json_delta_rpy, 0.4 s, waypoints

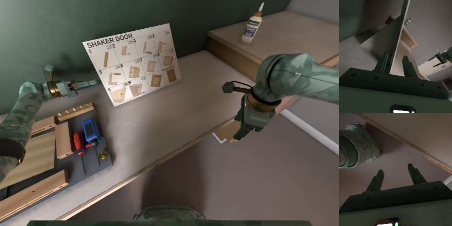R 401 -230 903, 1 0 -100, 94 -34 0, 66. L 649 352 891, 47 -87 -12, -74 -46 49, 40. Base. Head 0 53. Camera 181 0 1270, 60 0 -80, 0 -100 0

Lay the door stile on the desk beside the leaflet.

{"right": {"position": {"x": -0.1, "y": 0.1, "z": 0.0}}, "left": {"position": {"x": -2.9, "y": 3.9, "z": -1.5}, "rotation": {"roll": 2.4, "pitch": -2.2, "yaw": -1.1}}, "base": {"forward": -0.1, "left": -0.2, "turn_left": 0.0}, "head": {"pan": -0.1, "tilt": 0.0}}
